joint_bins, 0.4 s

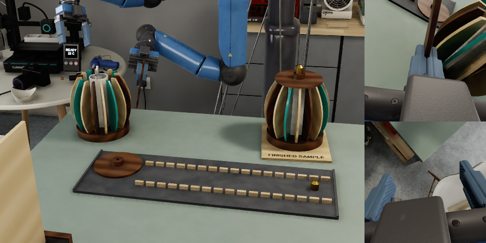R joints -28 58 55 33 -104 -105, 599 199 1072, -17 50 -85, 61 73 31, 94. L joints -11 -9 125 -74 -110 80, 355 367 995, -1 92 -38, 98 9 20, 5. Torso joints 670. Base. Camera 117 1900 1593, 6 -90 -43, -100 -6 -2

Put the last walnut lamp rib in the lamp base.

128 128 128 128 128 128 255 106 165 70 98 135 107 0 128 128 128 128
